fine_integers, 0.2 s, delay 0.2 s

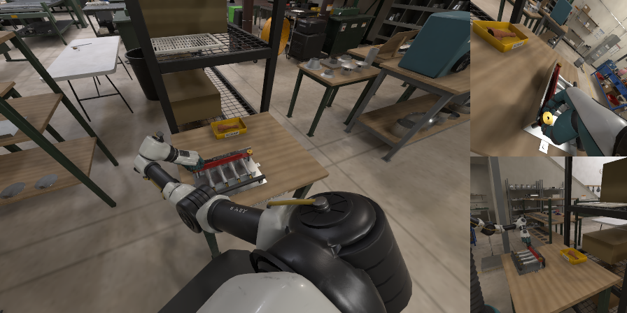R 542 -250 73, -2 -8 -100, -38 -92 8, 18, tips 12 31 124, 24 63 125, 7 65 125, -10 41 58, -21 40 53. Base. Head -42 47. Camera 53 -57 682, 50 -46 -73, -67 -74 0
54187,-25046,7279,30048,-5978,-91,1799,1204,3096,12360,2369,6257,12499,677,6533,12545,-991,4071,5798,-2142,3989,5281,0,0,0,-7399,8198

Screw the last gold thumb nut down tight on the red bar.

54042,-24965,7184,29633,-8922,-220,235,2102,6007,11154,2126,4697,11968,550,4759,11732,-988,4175,5664,-2144,4092,5156,-17,3,4,-7395,8200
